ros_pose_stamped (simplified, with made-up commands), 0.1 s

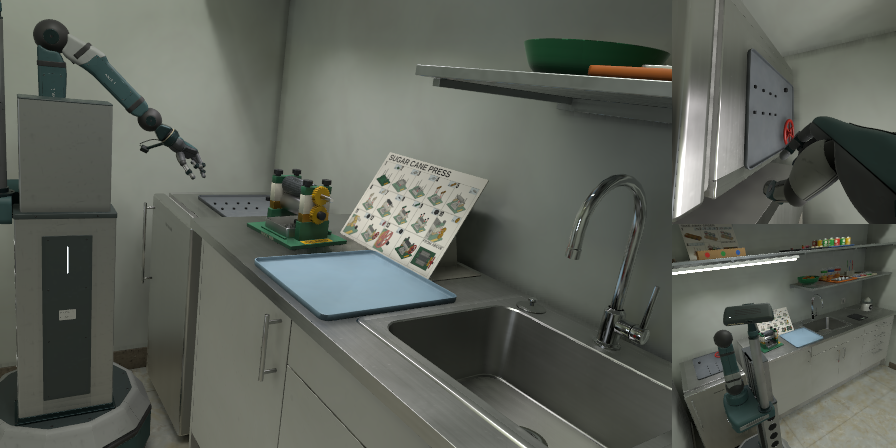R -3 -415 1003, -52 -33 -79, 54 -84 0, 22, tips 15 21 124, 15 73 125, 6 43 74. Base. Camera -1848 139 1371, 83 -51 -25, -49 -86 12
pose: {position: {x: -0.0028, y: -0.4147, z: 1.0034}, orientation: {x: 0.907, y: 0.268, z: -0.312, w: 0.092}}
gripper: {position: 0.0220}
thumb: {thumb_x: 0.0152, thumb_y: 0.0210, thumb_z: 0.1242}
index: {index_x: 0.0151, index_y: 0.0729, index_z: 0.1252}
middle: {middle_x: 0.0062, middle_y: 0.0432, middle_z: 0.0740}
base: {forward: 0.0000, left: 0.0000, turn_left: 0.000}

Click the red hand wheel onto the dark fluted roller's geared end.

pose: {position: {x: -0.0030, y: -0.4147, z: 1.0034}, orientation: {x: 0.907, y: 0.268, z: -0.311, w: 0.092}}
gripper: {position: 0.0219}
thumb: {thumb_x: 0.0153, thumb_y: 0.0211, thumb_z: 0.1242}
index: {index_x: 0.0149, index_y: 0.0731, index_z: 0.1257}
middle: {middle_x: 0.0062, middle_y: 0.0432, middle_z: 0.0744}
base: {forward: 0.0345, left: 0.0001, turn_left: 0.004}
